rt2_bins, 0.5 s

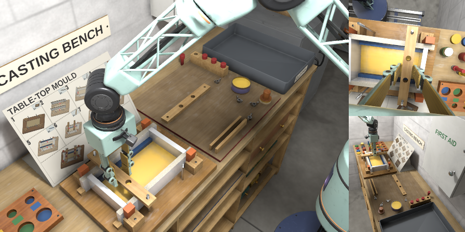R 638 602 115, 0 0 -100, 2 100 0, 46. Camera 85 977 996, 47 -54 -70, -76 -65 0

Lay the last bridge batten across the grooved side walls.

0 129 124 145 128 127 128 189
